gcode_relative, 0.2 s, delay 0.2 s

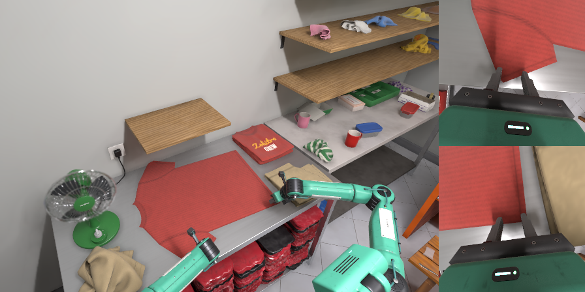R 652 -247 891, 49 0 -87, 0 -100 0, 41. L 559 236 892, 50 0 -87, -1 -100 0, 44. Base. Camera -47 465 1974, 69 -38 -61, -48 -88 1

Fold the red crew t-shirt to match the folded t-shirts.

T1 G91 G1 X-0.4 Y0.4 Z0.0 A-0.4 B-0.1 C0.0 S40.8
T2 G91 G1 X-0.4 Y0.1 Z0.2 A0.0 B0.0 C0.0 S41.0
M100 (base) -0.3 -0.3 0.0
